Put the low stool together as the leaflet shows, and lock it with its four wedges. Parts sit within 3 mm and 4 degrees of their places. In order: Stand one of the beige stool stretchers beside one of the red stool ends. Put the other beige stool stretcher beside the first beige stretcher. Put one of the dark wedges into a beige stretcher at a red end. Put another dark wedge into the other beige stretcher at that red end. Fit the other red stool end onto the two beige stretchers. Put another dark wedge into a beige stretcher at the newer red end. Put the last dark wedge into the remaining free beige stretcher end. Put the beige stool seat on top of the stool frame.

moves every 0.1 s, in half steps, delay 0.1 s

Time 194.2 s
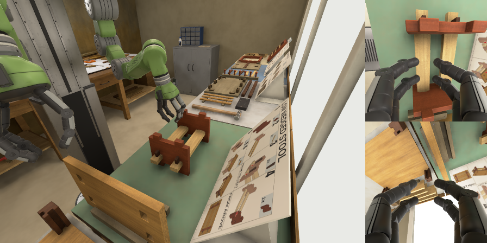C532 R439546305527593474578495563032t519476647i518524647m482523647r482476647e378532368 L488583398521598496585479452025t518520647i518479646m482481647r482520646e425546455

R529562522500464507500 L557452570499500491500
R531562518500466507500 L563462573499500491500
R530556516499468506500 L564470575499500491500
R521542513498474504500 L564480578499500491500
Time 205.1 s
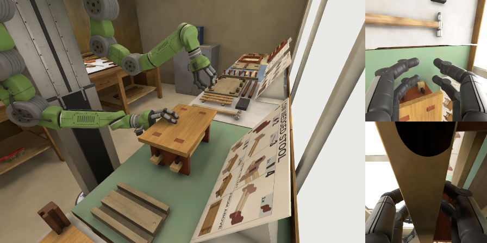C532 R488587388598497483503600498011t518488646i518515647m482514646r482487646e354565384 L528570445539592491580461453025t518520647i518479646m482481647r482520646e435544466

hold
R497498499500500500500t500517492i500474488m500476489r500524488
Rt500501500i500499500m500499500r500501500
R497496499t500499500i500501500m500501500r500499500
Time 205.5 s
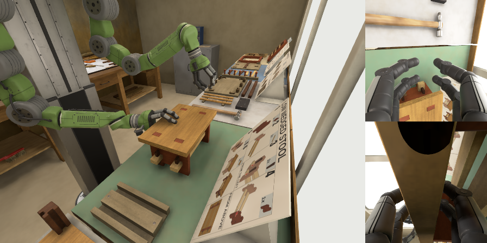C532 R488587388598498483502600498013t519487647i518516647m482515646r482486646e354565384 L528569445539592491580461453025t518520647i518479646m482481647r482520646e435544466

R497496499t500499500i500501500m500501500r500499500
Rt500498499i500501499m500501499r500499499
Rt500498499i500501499m500501499r500498499
Rt500491500i500507499m500508500r500492500
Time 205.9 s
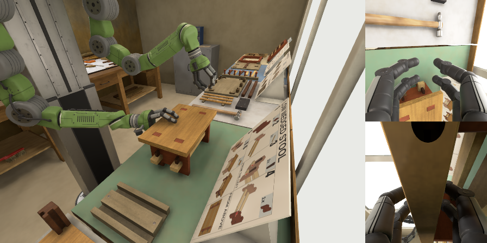C532 R488586388598497483502600498018t519485646i518518647m482518646r482485646e354565384 L528570445539592491580461453025t518520647i518479646m482481647r482520646e435544466

R494498499t500490500i500510499m500512500r500490500
R479500502i500507500m500509501r500492501
R461502507i500503500m500502500
R445500511
